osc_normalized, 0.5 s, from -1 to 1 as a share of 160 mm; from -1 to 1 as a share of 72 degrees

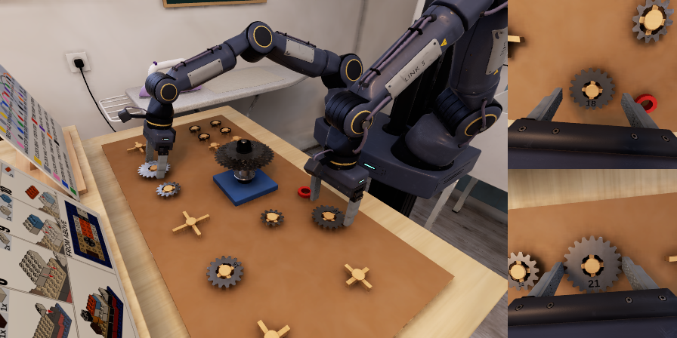R 735 -259 34, 28 0 -96, 0 -100 0, 90. L 466 161 54, 0 0 -100, 1 -100 0, 91. Base. Camera 879 460 482, -46 -68 -56, -83 56 0

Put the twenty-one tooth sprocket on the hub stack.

[0.000, -0.001, 0.043, 0.001, 0.002, 0.003, -0.41, 0.000, 0.000, 0.000, 0.000, 0.000, 0.000, -0.65, 0.000, 0.000, 0.000]
